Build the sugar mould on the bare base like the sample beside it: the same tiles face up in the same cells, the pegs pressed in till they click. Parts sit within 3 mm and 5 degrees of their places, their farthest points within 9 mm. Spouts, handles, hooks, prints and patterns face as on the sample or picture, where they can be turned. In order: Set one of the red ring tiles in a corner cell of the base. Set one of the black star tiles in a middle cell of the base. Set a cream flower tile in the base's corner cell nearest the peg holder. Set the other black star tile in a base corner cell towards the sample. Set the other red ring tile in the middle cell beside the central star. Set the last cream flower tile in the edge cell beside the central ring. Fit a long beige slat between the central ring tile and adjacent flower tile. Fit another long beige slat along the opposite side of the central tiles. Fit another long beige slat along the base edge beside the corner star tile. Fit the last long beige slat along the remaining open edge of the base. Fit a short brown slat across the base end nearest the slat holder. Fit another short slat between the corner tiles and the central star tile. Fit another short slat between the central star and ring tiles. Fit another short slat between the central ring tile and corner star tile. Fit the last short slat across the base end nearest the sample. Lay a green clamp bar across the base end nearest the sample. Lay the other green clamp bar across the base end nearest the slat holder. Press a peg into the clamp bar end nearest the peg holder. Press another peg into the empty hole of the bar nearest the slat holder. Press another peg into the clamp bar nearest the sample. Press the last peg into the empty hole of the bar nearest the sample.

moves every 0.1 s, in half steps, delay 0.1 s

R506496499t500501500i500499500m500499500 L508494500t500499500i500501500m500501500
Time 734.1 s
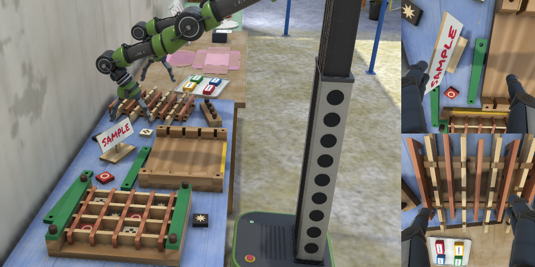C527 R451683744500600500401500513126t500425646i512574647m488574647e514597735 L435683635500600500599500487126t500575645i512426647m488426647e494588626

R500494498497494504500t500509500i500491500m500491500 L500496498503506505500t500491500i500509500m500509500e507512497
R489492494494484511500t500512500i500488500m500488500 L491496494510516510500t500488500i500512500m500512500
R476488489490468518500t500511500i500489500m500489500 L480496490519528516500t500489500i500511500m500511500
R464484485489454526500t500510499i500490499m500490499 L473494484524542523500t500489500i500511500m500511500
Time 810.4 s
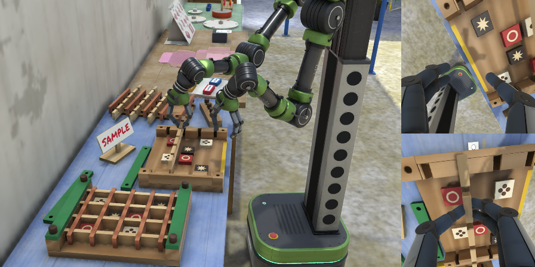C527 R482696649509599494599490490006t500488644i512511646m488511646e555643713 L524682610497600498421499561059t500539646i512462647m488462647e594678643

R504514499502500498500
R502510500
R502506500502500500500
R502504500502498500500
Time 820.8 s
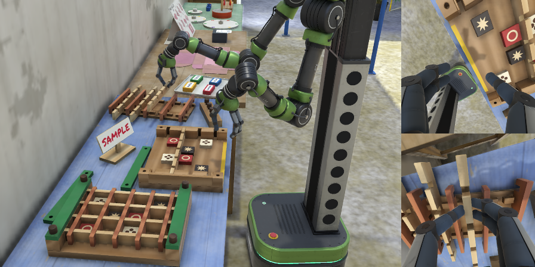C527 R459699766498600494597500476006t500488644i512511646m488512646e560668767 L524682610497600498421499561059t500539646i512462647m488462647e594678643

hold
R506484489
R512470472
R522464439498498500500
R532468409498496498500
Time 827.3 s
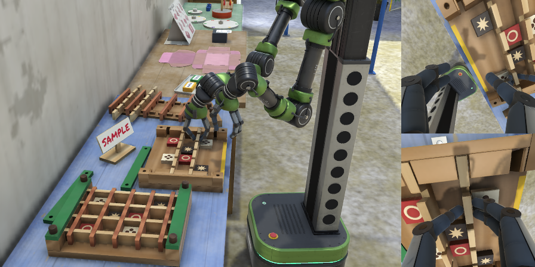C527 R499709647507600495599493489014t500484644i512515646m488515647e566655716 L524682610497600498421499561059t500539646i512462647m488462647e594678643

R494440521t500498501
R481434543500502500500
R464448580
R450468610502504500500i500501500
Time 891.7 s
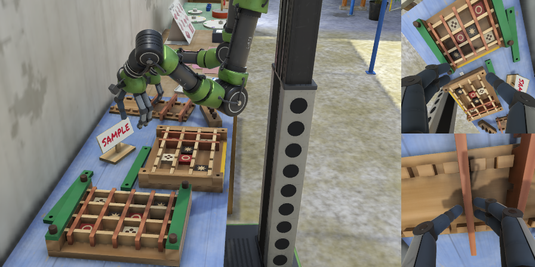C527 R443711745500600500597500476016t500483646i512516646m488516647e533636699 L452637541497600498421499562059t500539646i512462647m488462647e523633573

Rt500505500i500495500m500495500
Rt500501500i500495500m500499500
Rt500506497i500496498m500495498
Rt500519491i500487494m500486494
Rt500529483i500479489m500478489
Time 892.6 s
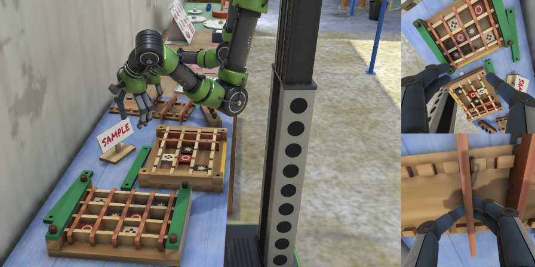C527 R443711745500600500597500476006t500489644i512512646m488512646e533636699 L452637541497600498421499562059t500539646i512462647m488462647e523633573

R503438496500498500500
R511436474500490500500
R521438447500478500500
R536450409500464498500
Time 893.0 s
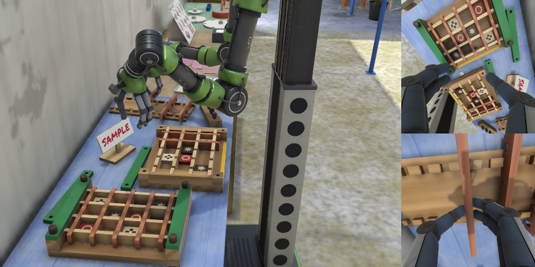C527 R443701744500600500598500478006t500489644i512512646m488513646e535636698 L452637541497600498421499562059t500539646i512462647m488462647e523633573

R546464381500452498500
R554476362498446498500
R557480356498442498500
R557484356498440498500
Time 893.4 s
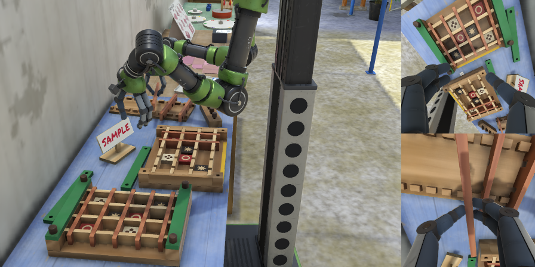C527 R450694725501600501600499504006t500489644i512512646m488513646e547635693 L452637541497600498421499562059t500539646i512462647m488462647e523633573

R557486356498440498500
R557490356498440498500
R557496354498440498500
R557500354498440498500
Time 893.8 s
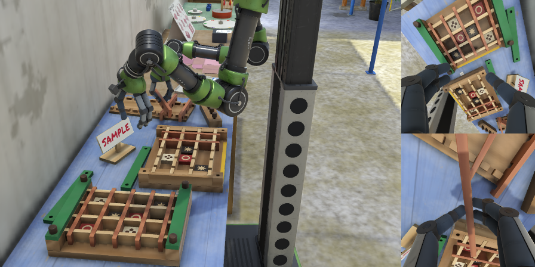C527 R460691699502600502592497539006t500489644i512512646m488512646e560633694 L452637541497600498421499562059t500539646i512462647m488462647e523633573

R558500352498440498500
R558500352500442498500
R560500353500442498500
R560502353498440498500
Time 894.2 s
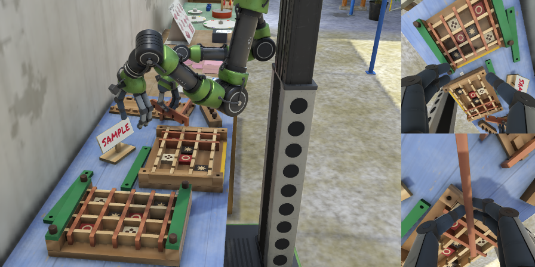C527 R469691673502600504572496569006t500489644i512512646m488512646e564631704 L452637541497600498421499562059t500539646i512462647m488462647e523633573

R557500354498440498500
R558500352498440498500
R557502354500442498500t500527484i500474486m500474486
R554508362500446498500
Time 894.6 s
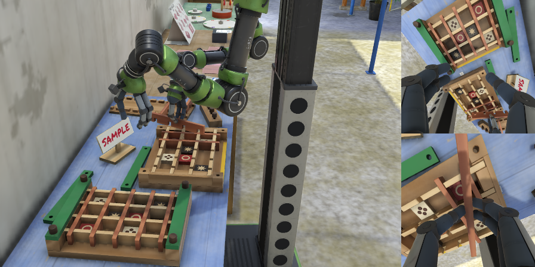C527 R479691647501600506542494590006t500489644i512512646m488512646e555633711 L452637541497600498421499562059t500539646i512462647m488462647e523633573

R548516379500452498500
R536528411498464498500
R523536445498478498500
R511528474
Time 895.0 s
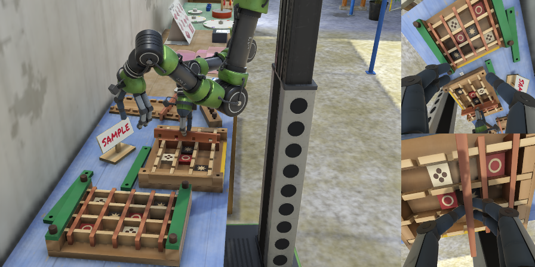C527 R487693626500600507514493599006t500489644i512512646m488512646e544635706 L452637541497600498421499562059t500539646i512462647m488462647e523633573

hold
hold
hold
hold
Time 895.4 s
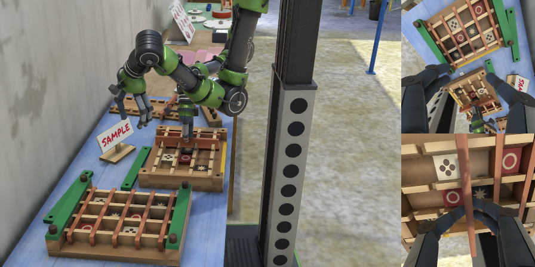C527 R488697622501600507509493599006t500489644i512512646m488512646e542635705 L452637541497600498421499562059t500539646i512462647m488462647e523633573

R500512500
R500524500502500500500
R502534502
R502534502
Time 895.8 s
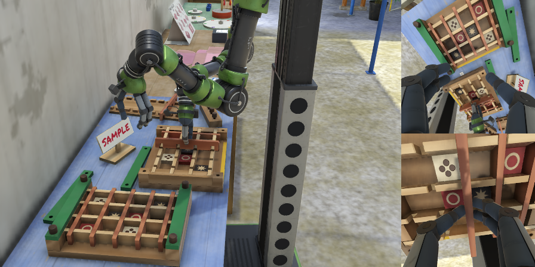C527 R488700622501600507509493599006t500489644i512512646m488512646e542636704 L452637541497600498421499562059t500539646i512462647m488462647e523633573

R502530502
R502526502
R502526502t500526485
R502528502
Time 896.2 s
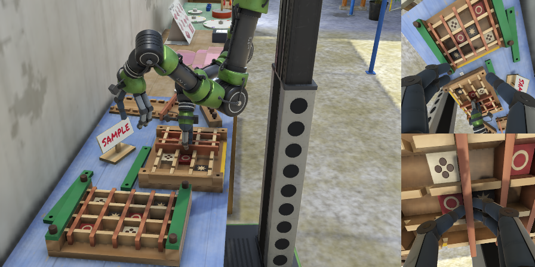C527 R488705622501600508509492599006t500489644i512512646m488512646e541636704 L452637541497600498421499562059t500539646i512462647m488462647e523633573

R502520500
R502510500
hold
hold
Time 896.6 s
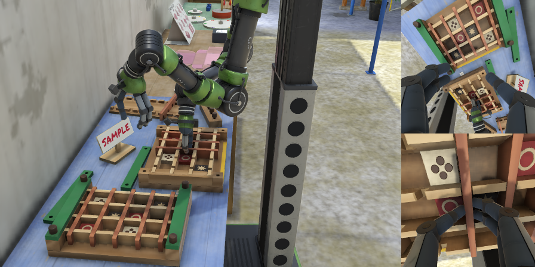C527 R488709622501600508509492599006t500489644i512512646m488512646e541636703 L452637541497600498421499562059t500539646i512462647m488462647e523633573

hold
R502500502t500514494i500486494m500486494
R502502502t500501500i500499500m500499500
Rt500499500i500501500m500501500
Rt500498500i500503500m500503500
Rt500497499i500503499m500503499
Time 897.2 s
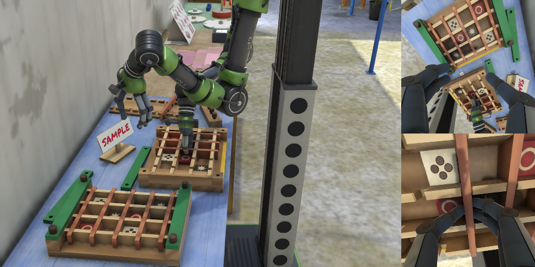C527 R488709622501600508509492599010t500487645i512514647m488514647e541636703 L452637541497600498421499562059t500539646i512462647m488462647e523633573

hold
hold
R502480500t500498501i500501501m500501501
R501460504t500498501i500501501m500501501
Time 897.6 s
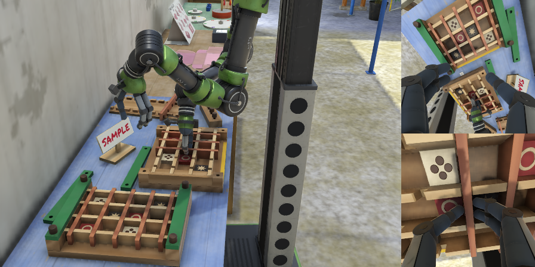C527 R488709622501600508509492599015t500484644i512516646m488516646e541636703 L452637541497600498421499562059t500539646i512462647m488462647e523633573

R492438521500508500500t500498501
R479432547500518500500t500498501
R459448582500532502500
R443472613500544502500
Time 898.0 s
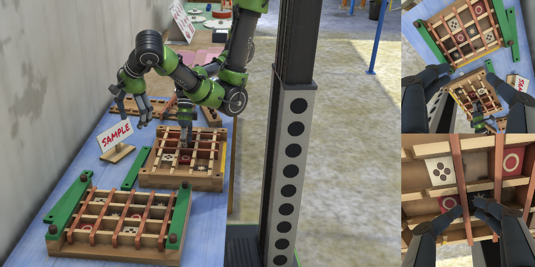C527 R487700625501600507514493599018t500482645i512517647m488517647e543635705 L452637541497600498421499562059t500539646i512462647m488462647e523633573

R433490632500548502500
R432498639500548500500
R433500642500546502500
R437500644500544502500
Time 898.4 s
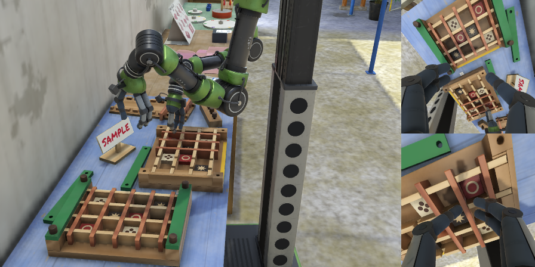C527 R476697646503600506540494592019t500481646i512517647m488517647e552634708 L452637541497600498421499562059t500539646i512462647m488462647e523633573

R445500646500540502500
R448500649500538502500
R456502652502536502500
R461502653502536502500
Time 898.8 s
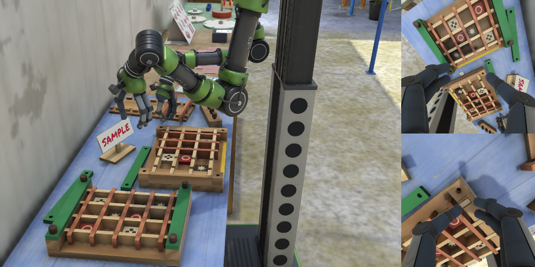C527 R465696672504600503562495578019t500481646i512517647m488517647e558633702 L452637541497600498421499562059t500539646i512462647m488462647e523633573

R469502655502536502500
R475502656502536502500
R485502658502536502500
R497500658502536502500
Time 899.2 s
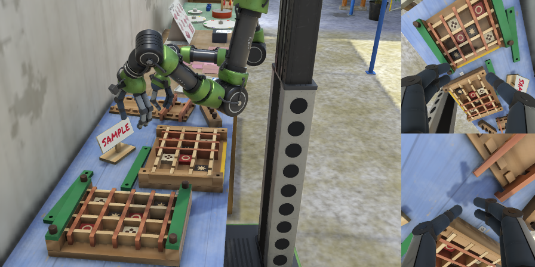C527 R459697699503600502578496563019t500481646i512517647m488517647e556634694 L452637541497600498421499562059t500539646i512462647m488462647e523633573

R509500659502538502500
R520502657502540500500
R529502654500544500500
R535502654500546500500
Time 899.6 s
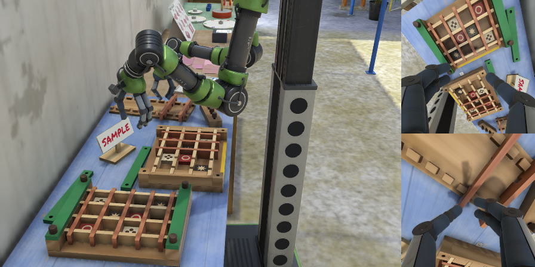C527 R460697726502600501590498543019t500481646i512517647m488517647e549635690 L452637541497600498421499562059t500539646i512462647m488462647e523633573

R539500654502550502500
R537502654502552502500
R524502656502554502500
R510502657502552502500
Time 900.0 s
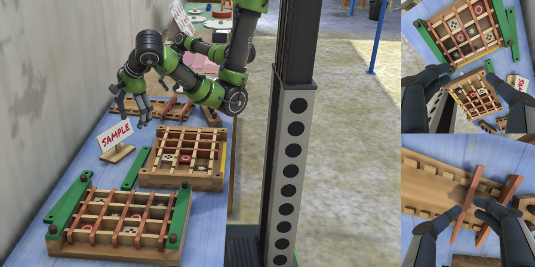C527 R466697753501600499599499515019t500481646i512517647m488517647e541636692 L452637541497600498421499562059t500539646i512462647m488462647e523633573

R499506647502548500500
R495514629502542500500
R495526595502532500500
R498532561504520501500
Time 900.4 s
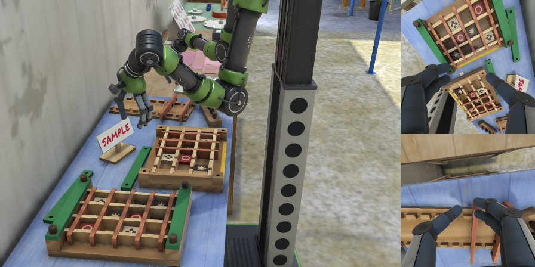C527 R467699779500600499599500485019t500481646i512517647m488517647e531635705 L452637541497600498421499562059t500539646i512462647m488462647e523633573

R500524531504510501500
hold
hold
hold
